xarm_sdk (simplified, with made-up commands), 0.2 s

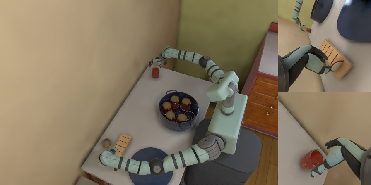R 681 -417 952, 1 0 -100, 100 9 1, 81, tips 13 -10 103, 18 89 104, 3 90 105. L 613 424 929, 28 0 -96, 2 100 1, 22, tips 13 -22 105, 18 -57 105, 3 -57 105. Base. Camera 105 937 2345, 32 -57 -76, -90 -44 -4
right.set_servo_cartesian([681.5, -417.3, 951.8, 179.6, 0.0, 95.4])
right.set_gripper_position(850)
right.move_thumb(12.8, -10.2, 103.3)
right.move_index(18.2, 89.3, 104.1)
right.move_middle(3.2, 89.7, 105.5)
left.set_servo_cartesian([612.7, 423.7, 929.2, 179.7, 16.2, 179.0])
left.set_gripper_position(235)
left.move_thumb(13.0, -21.9, 104.8)
left.move_index(17.9, -56.8, 105.5)
left.move_middle(3.4, -56.7, 105.2)
base.move(0.0, 0.0, 0.0)

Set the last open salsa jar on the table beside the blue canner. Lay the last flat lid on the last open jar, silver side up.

right.set_servo_cartesian([681.4, -416.4, 952.1, 179.6, 0.0, 95.4])
right.move_thumb(12.9, -10.0, 103.6)
right.move_index(18.2, 89.5, 104.5)
right.move_middle(3.3, 89.4, 105.4)
left.set_servo_cartesian([612.5, 423.7, 929.2, 179.7, 16.2, 179.0])
left.move_thumb(13.3, -22.0, 104.7)
left.move_index(17.9, -56.5, 104.7)
left.move_middle(3.4, -56.1, 105.4)
base.move(0.0, 0.1, 0.0)
